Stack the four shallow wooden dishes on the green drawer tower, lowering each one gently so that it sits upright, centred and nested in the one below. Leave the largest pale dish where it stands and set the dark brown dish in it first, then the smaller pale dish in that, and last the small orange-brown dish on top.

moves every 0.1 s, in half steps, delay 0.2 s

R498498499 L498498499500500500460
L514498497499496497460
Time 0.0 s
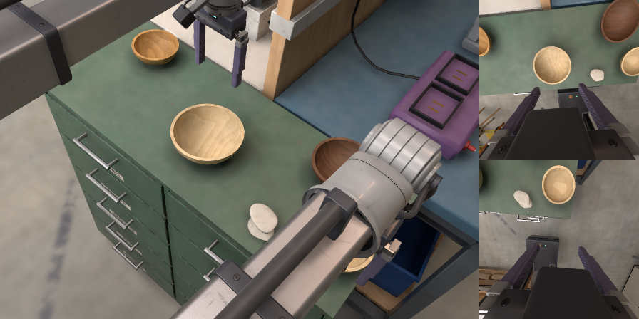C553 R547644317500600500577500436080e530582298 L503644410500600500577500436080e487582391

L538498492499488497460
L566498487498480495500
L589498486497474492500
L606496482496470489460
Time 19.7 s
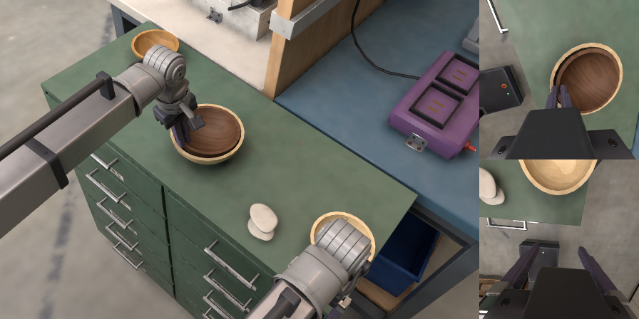C553 R547696317500600500577500436080e530633298 L486695406511599509572486568006e465633380

R499500497
hold
hold
hold
L498498499500500500524
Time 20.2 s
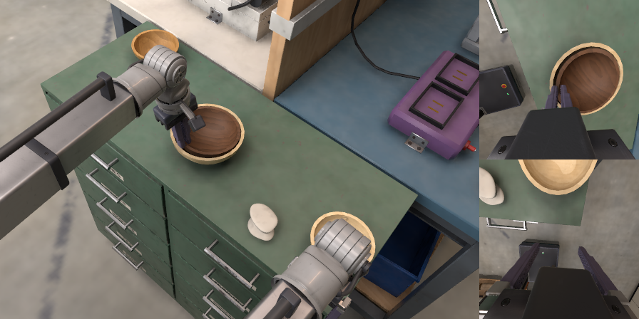C553 R547696317500600500577500436080e530634298 L486696406511599509572486568006e465634380

hold
hold
hold
hold
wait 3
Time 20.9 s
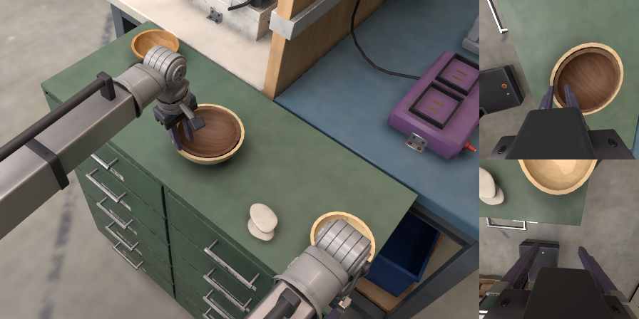C553 R547696317500600500577500436080e530633298 L486696406511599509572486568030e465633380

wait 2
R500496500 L500494500
R500486500e500488500 L500486500e500488500
R498476499e500478500 L500476500e500478500
R498472499e500476500 L499472497e500476500
hold
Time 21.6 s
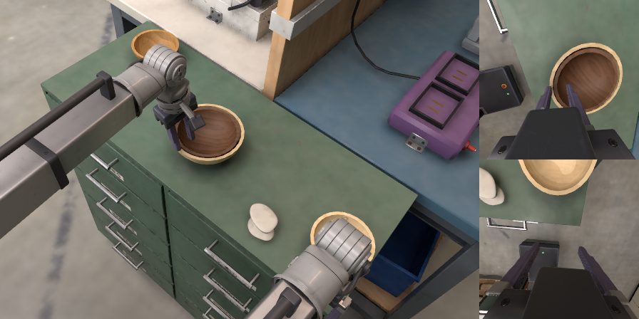C553 R547695317500600500577500436080e530631298 L486694406511599509572486568030e465631380

hold
hold
L500498500
hold
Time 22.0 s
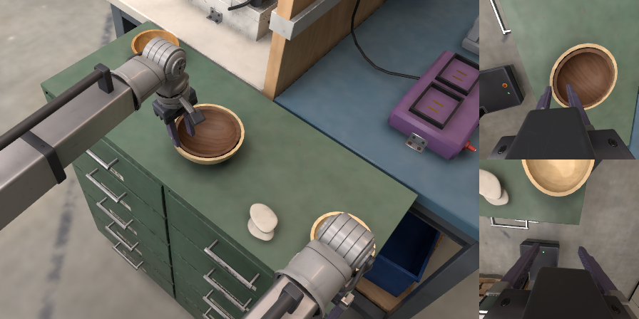C553 R547692317500600500577500436080e530629298 L486692406511599509572486568030e465629380

hold
R496498494 L516498487500506500500
R491498490 L536498472500516500500
R486498483 L558496455501524498500
R483498480 L570496447501530498500
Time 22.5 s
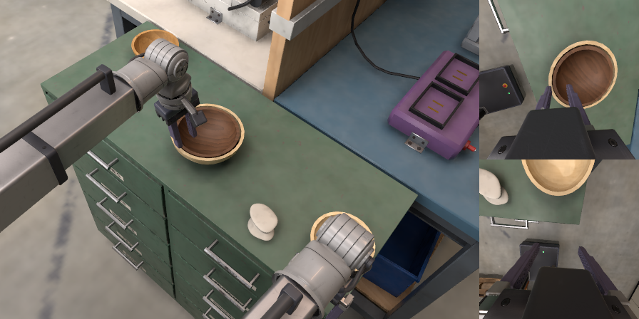C553 R546692316500600500577500436080e529629297 L490692404511599508575486565030e468629378

R482498477 L581496439501534498500
R480498476 L586496437501536498500
R480498476 L588496436501536498500
R480498476 L586496437501536498500
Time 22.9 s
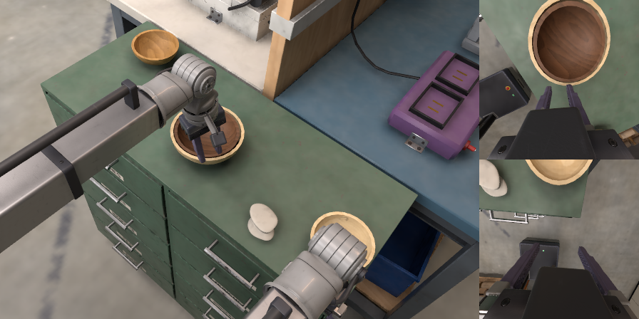C553 R543692311500600500577500436080e526629293 L506691392514599506587484546030e480629370

R479498478 L587496435502538496500
R479498478 L587496435502538496500
R478498475 L587496435499536497500
R480498476 L587498435499536497500
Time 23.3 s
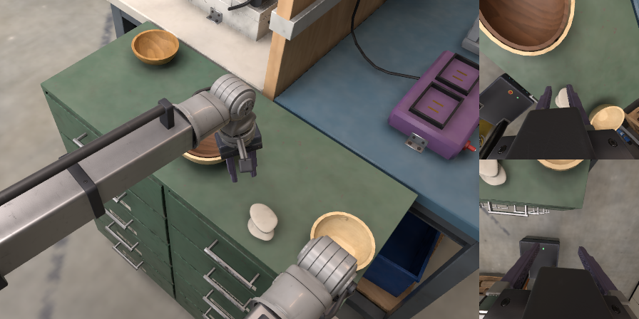C553 R538692306500600500577500436080e521629289 L526691377517598503597483518030e494629361

R479498478 L586498437501536498500
R479498478 L587496435501536498500
R479498478 L580496441501534498500
R483498480 L571496446499532497500
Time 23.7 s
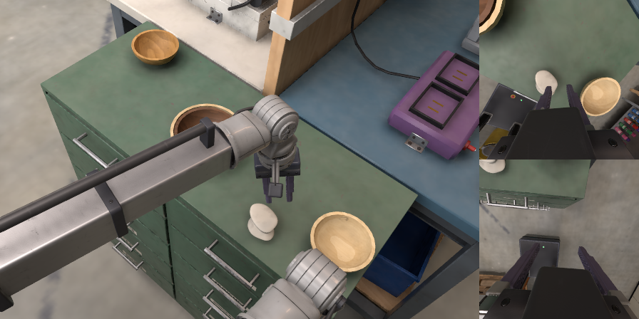C553 R534692302500600500577500436080e517629284 L544691364518598498598482494030e510629353

R485498485 L556498456499524497500
R489498489 L542498468501518498500
R492498492 L527498479501512498500
L514498488
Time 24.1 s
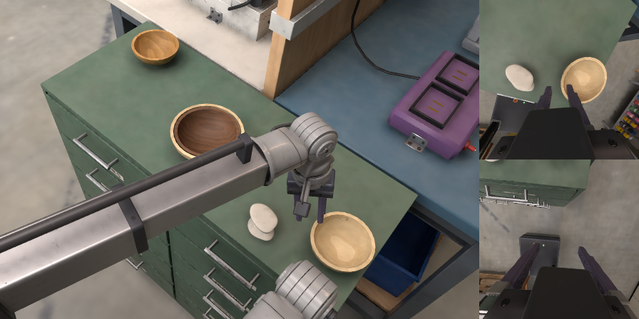C553 R532692299500600500577500436080e514629281 L554691357519598496596481478030e521629347

hold
R498498499 L500498500500502500500
hold
hold
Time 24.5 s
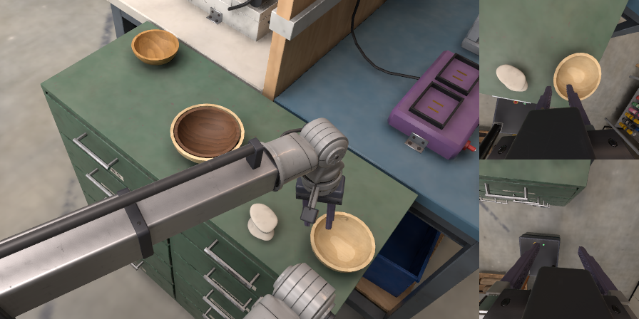C553 R532692298500600500577500436080e514629280 L556691355519598495595481476030e523629346

hold
hold
hold
R497498501 L497498501
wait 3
R498502499 L498502499
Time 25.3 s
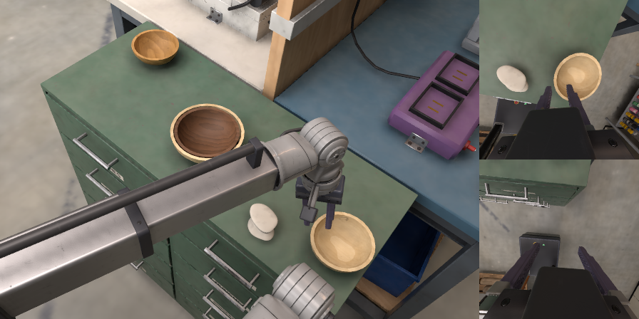C553 R531692298500600500577500436080e514629280 L556691356519598495595481475030e522629346

R498516499e500518500 L498516499e497518501
R498532499e500534500 L498532499e497534501
R500544500e500544500 L499544502e500544500
R500544500e500544500 L499542502e499544502
R500532500e500534500 L500532500e497534501
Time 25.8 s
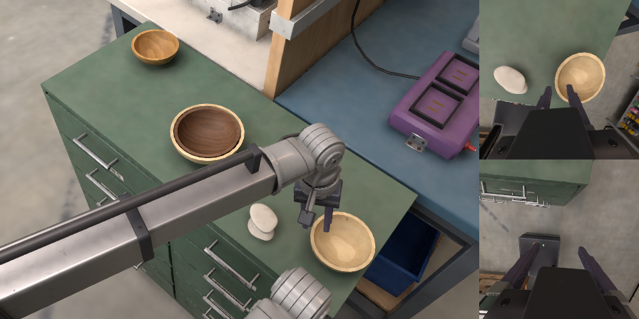C553 R531699298500600500577500436080e514635280 L556698356519598495595481475030e522635346

hold
L498500499
R498496499
hold
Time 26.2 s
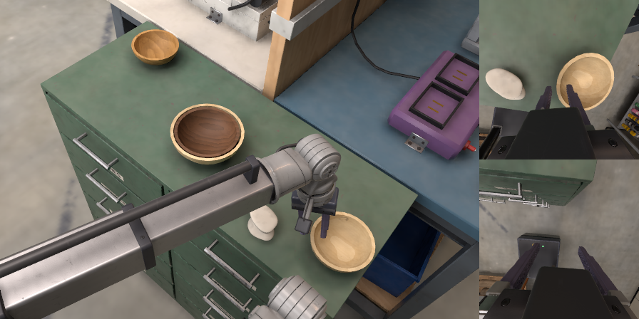C553 R531702298500600500577500436080e514640280 L556701356519598495595481475030e522640346

hold
L498498499500500500470
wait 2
L500498500
hold
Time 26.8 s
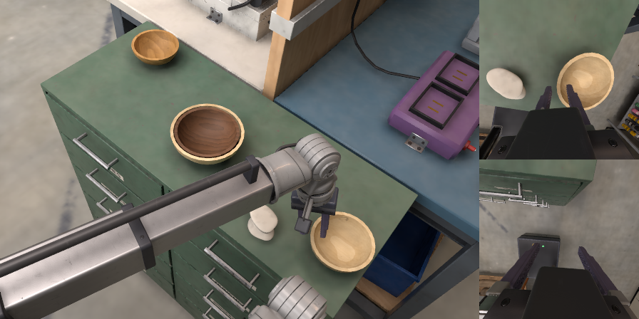C553 R531702298500600500577500436080e514639280 L556701356519598495595481475022e522639346

hold
hold
hold
hold
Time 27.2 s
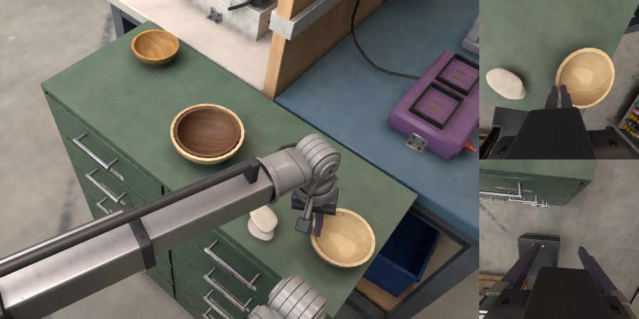C553 R531702298500600500577500436080e514639280 L556701356519598495595481475006e522639346

hold
L498496499
R498488499e500490500 L498486499e497490501
R498472499e500474500 L498470499e497474501
R498454499e500460500 L498452499e496460500
R498442499e500454500 L498440499e493454501
R499438502e500452500 L500436500e493452501
R499438502e500452500 L500438500e495452502
